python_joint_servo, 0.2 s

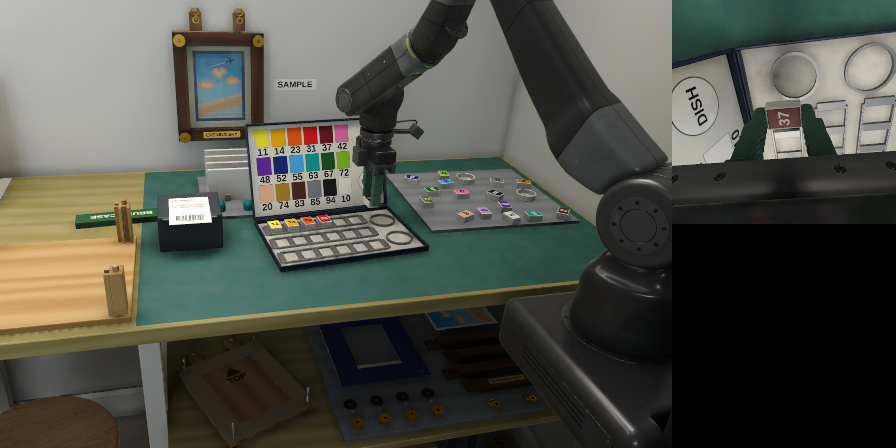R joints -27 56 72 0 52 112, 610 203 861, 0 0 -100, -100 -9 0, 33. Torso joints 487. Base. Camera -512 598 1382, 86 -25 -45, -25 -97 5
arm.servo_j([-0.465, 0.981, 1.260, -0.003, 0.900, 1.947])
arm.gripper.move(0.033)
torso.move(0.487)
base.move(0.000, 0.000, 0.000)

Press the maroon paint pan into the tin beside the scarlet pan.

arm.servo_j([-0.542, 1.021, 1.207, -0.004, 0.914, 2.013])
arm.gripper.move(0.000)
